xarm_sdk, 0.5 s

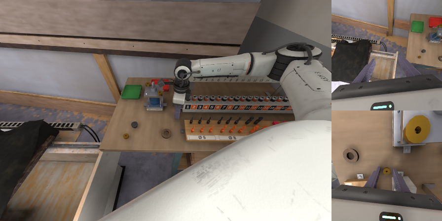R 447 -261 16, 0 -1 -100, 78 -63 0, 46. L 450 310 325, 49 -9 -87, -17 -99 1, 85. Base. Head -26 50. Camera 139 -34 488, 57 -29 -77, -45 -90 0
right.set_servo_cartesian([447.4, -260.8, 16.3, 179.8, 0.2, 51.3])
right.set_gripper_position(307)
left.set_servo_cartesian([449.7, 310.1, 324.9, 179.6, -30.1, -9.5])
left.set_gripper_position(561)
base.move(0.0, 0.0, 0.0)
head.move(-26.5, 50.1)

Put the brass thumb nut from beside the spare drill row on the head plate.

right.set_servo_cartesian([447.5, -260.9, 15.3, 179.8, 0.2, 51.3])
right.set_gripper_position(53)
left.set_servo_cartesian([449.8, 310.2, 324.7, 179.6, -30.1, -9.5])
base.move(0.1, 0.0, 0.0)
